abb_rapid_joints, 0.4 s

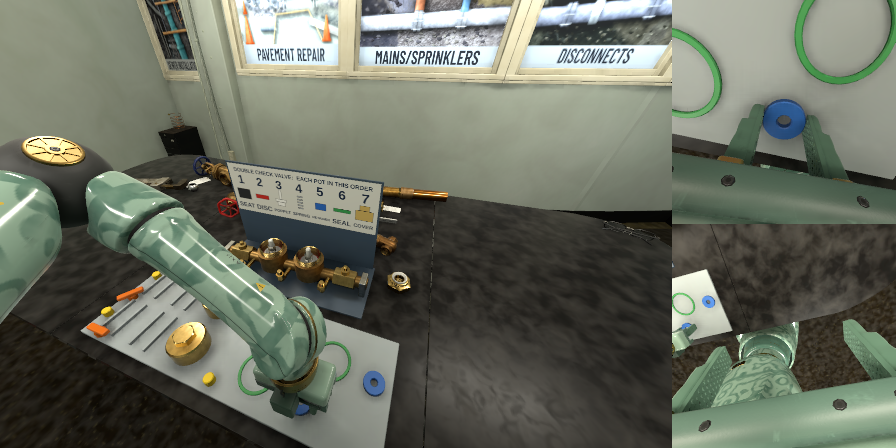R joints 160 61 -95 116 -111 156 -168, 339 -285 408, 0 -1 -100, -25 -97 0, 110. L joints 119 18 -126 129 100 -67 114, 360 83 20, 0 1 -100, -22 -98 -1, 39. Torso joints 203. Base. Head 6 36. Camera 215 9 501, 80 8 -59, 10 -100 0
T_ROB_R: MoveAbsJ [160.0,61.4,-94.6,116.0,-111.3,156.1,-168.0], vmax, fine, tool0;
T_ROB_R: g_MoveTo 110.0;
T_ROB_L: MoveAbsJ [119.4,18.1,-126.3,128.5,99.9,-67.1,114.1], vmax, fine, tool0;
T_ROB_L: g_MoveTo 38.7;
Set_torso [203.0];
Set_base [0.0,0.0,0.0];
Set_head [5.7,36.0];

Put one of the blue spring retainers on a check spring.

T_ROB_R: MoveAbsJ [160.1,61.4,-94.6,116.1,-111.3,156.2,-168.0], vmax, fine, tool0;
T_ROB_L: MoveAbsJ [122.9,18.9,-124.7,129.9,104.5,-67.8,112.8], vmax, fine, tool0;
T_ROB_L: g_MoveTo 28.8;
Set_base [0.1,-0.1,0.0];
